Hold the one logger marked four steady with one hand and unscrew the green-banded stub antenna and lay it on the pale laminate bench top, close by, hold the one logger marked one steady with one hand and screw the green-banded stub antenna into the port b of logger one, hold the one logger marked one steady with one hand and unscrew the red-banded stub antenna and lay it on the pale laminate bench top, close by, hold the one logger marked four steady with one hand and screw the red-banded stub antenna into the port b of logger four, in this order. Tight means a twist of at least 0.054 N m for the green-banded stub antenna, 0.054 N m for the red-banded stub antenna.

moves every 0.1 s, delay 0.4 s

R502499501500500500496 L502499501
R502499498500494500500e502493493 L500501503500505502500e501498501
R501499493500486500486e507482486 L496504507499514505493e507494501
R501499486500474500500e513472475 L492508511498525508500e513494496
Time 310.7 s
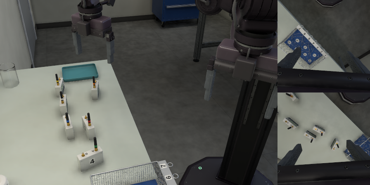C534 R466594441500600500587500451110e502519506 L550582363500600500587500451110e624511380

R500500479500461500483e511474469 L487511516497536512495e517499490
R499500475500453501500e507483468 L484513520494543514500e517502487
R499500473499450500490e500494471 L482514521491545515495e515504489
R499500473499450500500e495501473 L481513522489545515500e512503491
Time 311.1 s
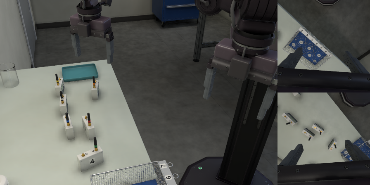C534 R465594438501600500596500472096e505511500 L548584365493600499575504434103e628509379

R498501474499450500490e495503473 L482513522487544515495e509503493
R498501474500450500500e494506473 L482513522484543515500e505502496
R499500474500450501490e494507473 L483513521481542515494
R500500473499449500500e496507473 L483512520478541515500
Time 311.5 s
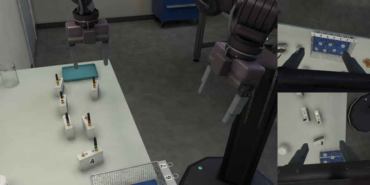C534 R464595426500600500590499544076e506507488 L539590374471596499515504401093e635510374

R500500473499449500490e497508472 L483512521476540515495
R499500474500450500500e499508471 L483512521474538514500
R499500475500452501496e501507470 L483512521472536514495
R500500479499459500500e501507475 L483512520470535514500
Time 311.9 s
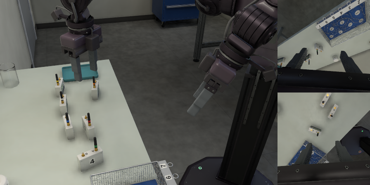C534 R463596414501600500533499595056e504509477 L531596383450587499455473415082e637509374

R500500486499470500500e500507482 L483512521468533514495
R500499492499483501500e500504488 L484512521466531514500
R501499498500494501500 L484511521465530514495e475510508
R502498500500499500500 L484511521463528514500e476520498
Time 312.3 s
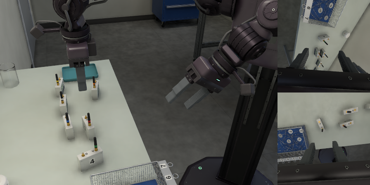C534 R462596403501600501463500593042e504512466 L523602393432573499430435470072e632509377

L484512520461525515495e478532489
L484511520460523515500e480539486
L485511520459521514495e480541489
L485510521457518514500e478540495
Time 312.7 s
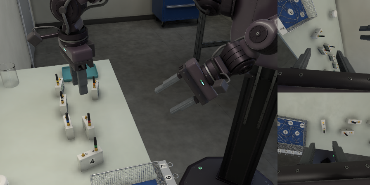C534 R462596401500600500449500586042e505513464 L515607402417556499448424539062e621513381

R502499502 L485510521457515514500e476538502
L488509518463512512500e478531507
L492506513472508509500e484523507
L497503507483504505500e490515506
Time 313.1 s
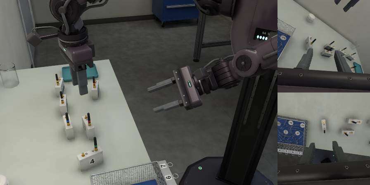C534 R462596400500600500449500586042e505513463 L508612410408538499479452585052e615525377

L500501503493502502497e496507502
L501499501499501501497
L502499500501500500497
L502499501500500500497
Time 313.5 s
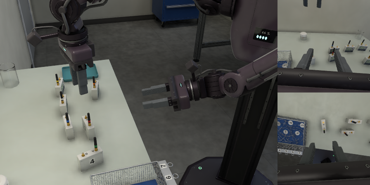C534 R462596401500600500449500586042e505513464 L503616417402522499498497600052e606538379

L501499501
hold
hold
hold
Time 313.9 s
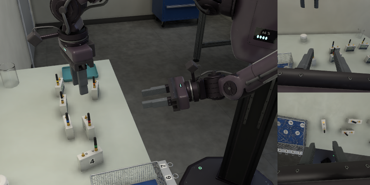C534 R462596400500600500449500586042e505512464 L503616417402521499499500600049e605540379

hold
R502499501
R503498502 L503498501
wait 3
R502499500
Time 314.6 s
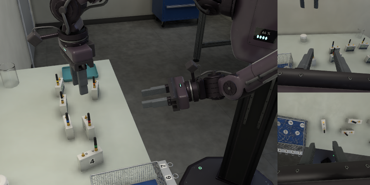C534 R462596400500600500449500586042e505512464 L503616417402521499499500600049e605540379

R502502500e500505496 L502502500e500504500
R502507501e500511496 L502507500e500509500
R502513501e500516496 L501513501e500516500
R502518500e500520496 L501518501e499521500
R501523501e499523496 L501523500e498524501
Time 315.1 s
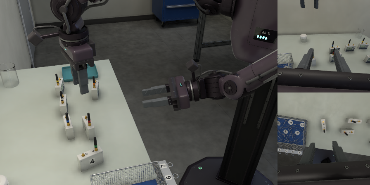C534 R462596401500600500449500586042e505512464 L503616417402521499499500600049e605539379

R501524501e498524497 L502525500e498525501
R502521501e499523497 L502521500e499523500
R502518501e500522496 L502519501e500521500
R502518501e500522496 L502518501e500521500
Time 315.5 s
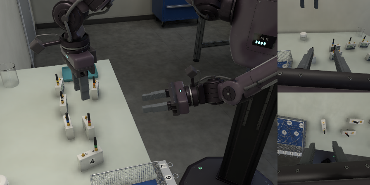C534 R462602401500600500449500586042e504518464 L503622417402521499499500600049e605545379

R502519500e500522496 L502519501e500522500
R502520500e500522496 L501520500e500522500
R502519501e500522496 L501520500e500522500
R501519501e500522496 L501519500e500522500
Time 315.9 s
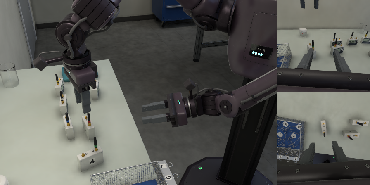C534 R462612401500600500449500586042e504528464 L503632417402521499499500600049e605555380

R501518501e500522496 L502518501e500521499
R502519501e500522496 L502519501e500522500
R502519500e500522496 L501519500e500522500
R501518501e500521496 L501519500e500521500
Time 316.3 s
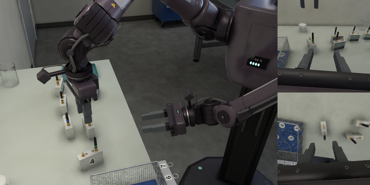C534 R462622401500600500449500586042e504537464 L503641417402521499499500600049e604564380

R502517501e500521496 L501518500e500521499
R502516501e501520496 L501516501e501520499
R502512500e502519496 L502512501e503517498
R501506500e501512496 L502506500
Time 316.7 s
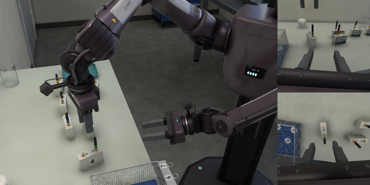C534 R462632401500600500449500586042e504548464 L503651417402521499499500600049e605575380

hold
hold
R502500501
hold
